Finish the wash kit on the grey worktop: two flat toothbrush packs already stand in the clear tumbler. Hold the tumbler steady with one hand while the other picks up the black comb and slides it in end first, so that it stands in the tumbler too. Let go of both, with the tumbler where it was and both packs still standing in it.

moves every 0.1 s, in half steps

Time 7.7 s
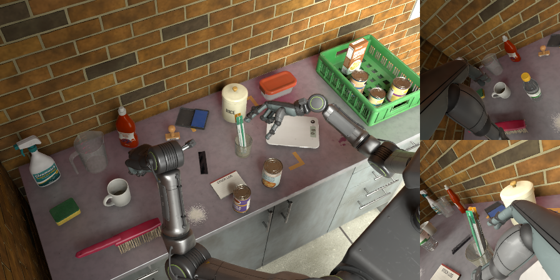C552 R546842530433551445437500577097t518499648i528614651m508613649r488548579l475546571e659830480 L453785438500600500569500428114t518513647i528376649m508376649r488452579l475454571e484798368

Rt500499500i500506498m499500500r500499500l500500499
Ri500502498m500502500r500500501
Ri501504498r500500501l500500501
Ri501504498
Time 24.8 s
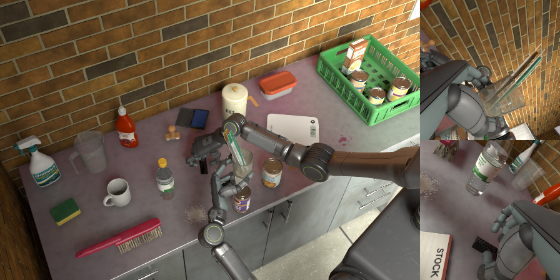C552 R491866500498600500401498490026t520525628i520586630m507552588r488548579l474547571e591810464 L525807457580474554556500417061t518480648i528394651m508408650r488449567l474450560e549850345

R504500498 Lt501478496i500501500m499519495
R504504498 Lt502477495i500502500
R504508498 Lt502476495i500503500m499520495
R504510498 Lt501476495m500521494
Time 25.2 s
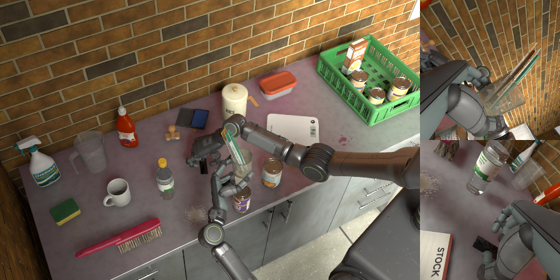C552 R491867500498600500401498490026t520525628i520586630m507552588r488548579l474547571e591810464 L525807457580474554556500417059t520478648i528397651m507407650r488449567l474450560e549850345

R504512498500498500500
R501512498
R501512498
R503512499 Lt499477495
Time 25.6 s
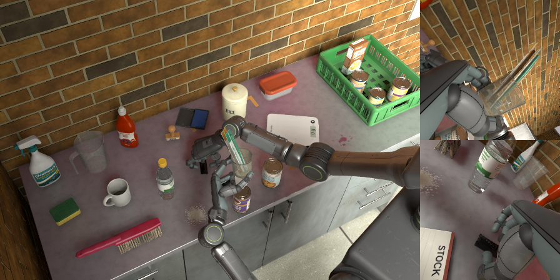C552 R491869500498600500401498489026t520525628i520586630m507552588r488548579l474547571e590809464 L525807458580474554556500417058t520478648i528397651m507407650r488449567l474450560e549850345

R504512498
R504510498
R504510498
R502510497
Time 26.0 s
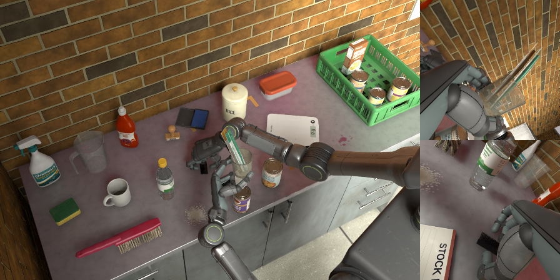C552 R491872501498600500401498489026t520525628i520586630m507552588r488548579l474547571e590809464 L525807457580474554556500417058t519478648i528397651m507407650r488449567l474450560e549850345

R502512497
R502512497
R504512498 Lt498477495
R504510498
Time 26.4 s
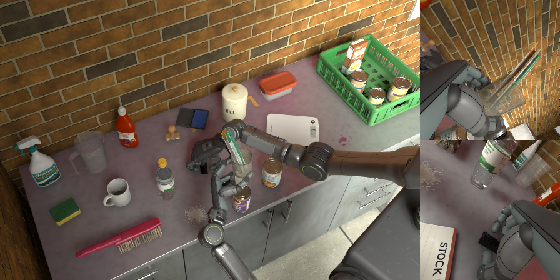C552 R491873500498600500401498489026t520525628i520586629m507552588r488548579l474547571e590809464 L525807457580474554556500417058t519478648i528397651m507407650r488449567l474450560e549850345

R504496498
hold
R504496498
Ri499501500
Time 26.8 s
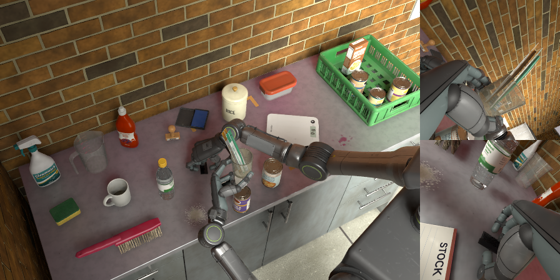C552 R491873500498600500401498489026t520525628i520586629m507552588r488548579l474547571e590809464 L525807458580474554556500417058t519478648i528397651m507407650r488449567l474450560e549850345

hold
hold
Rt500503500i500497500
R504498498t501505500i501495500
R504500498
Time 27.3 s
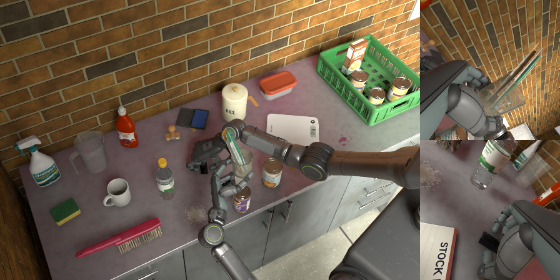C552 R491873500498600500401498489022t520528628i520584629m507552588r488548579l474547571e590809464 L525807457580474554556500417058t519478648i528397651m507407650r488449567l474450560e549850345

R504502498t500503500i500495500
Ri500495500
R504502498t500502500
Rt500503500i500495500
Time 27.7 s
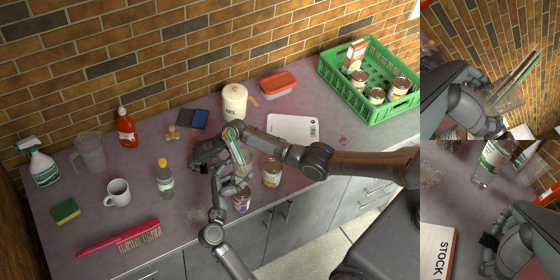C552 R491874500498600500401498489017t520531628i520579629m507552588r488548579l474547571e590809464 L525807457580474554556500417058t519478648i528397651m507407650r488449567l474450560e549850345

Rt501503500
Rt501503500i501496500
Rt500503500i500496500
Rt500499500i500499500
Rt500502499i500497499m500500499r500500498l501500499
Rt500503498m500500496r500500496l501500497 Lt498477495
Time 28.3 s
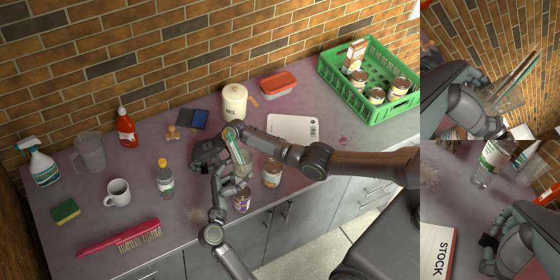C552 R491874500498600500401498489013t520533628i521575629m507551588r488548579l474547571e590809464 L525807457580474554556500417058t519478648i528397651m507407650r488449567l474450560e549850345

Rt500504499i500496499
Rt500505498i501494498m500500496r500500496l501500497
Rm500500496r500500497l501501497
R504502498t500506498i501493497m500500496r500500497
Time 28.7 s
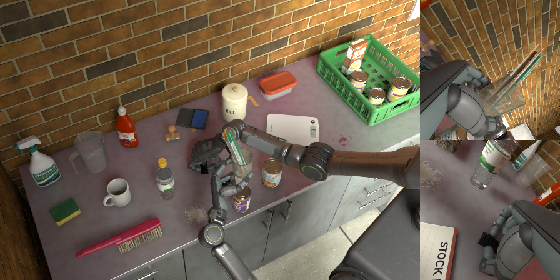C552 R491873500498600500401498489012t520534628i521576629m507552583r489548573l475547567e590809464 L525807457580474554556500417058t518478648i528397651m507407650r488449567l474450560e549850345

Rm500500496r500500497l500500497
Rm500500496r500501497l500500497
Rm500500496r500501497
Rm500501497r499501497l500501498
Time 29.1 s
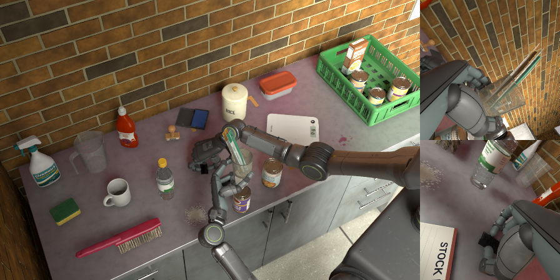C552 R491873500498600500401498489012t520534628i521576629m507552577r489548570l475547563e590809464 L525807457580474554556500417058t518478648i528397651m507407650r488449567l474450560e549850345

R504494498
R504484498m500502498r499501498l500501498
R504474498
R504464498
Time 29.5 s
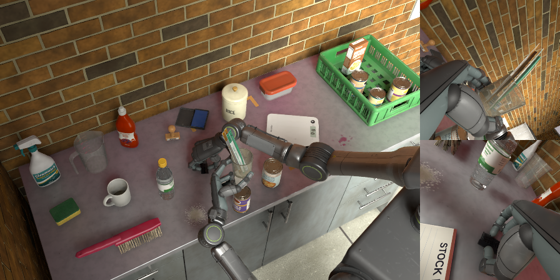C552 R491872501498600500401498489013t520534628i521576629m507554575r488549567l474549561e590809464 L525807458580474554556500417058t518478648i528397651m507407650r488449567l474450560e549850345

R504464498r500502499l500501499
R504466498
R504476498
hold
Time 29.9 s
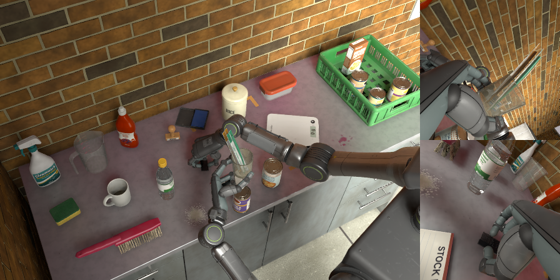C552 R491867500498600500401498489013t520534628i521576629m507554574r488551566l474550560e591810464 L525807457580474554556500417058t518478648i528397651m507407650r488449567l474450560e549850345

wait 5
R502496497
hold
hold
R504474498
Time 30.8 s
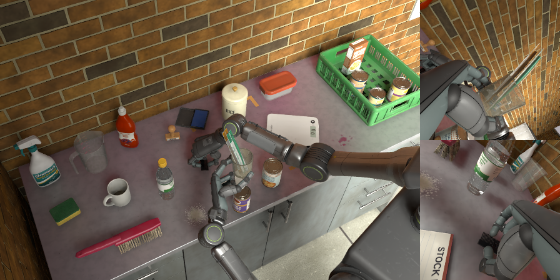C552 R491866500498600500401498489013t520534628i521576629m507554574r488551566l474550560e591810464 L525807457580474554556500417058t518478648i528397651m507407650r488449567l474450560e549850345

R506448499497500501500
R514412497487502501500
R526386494474506502500
R542372492461510505500
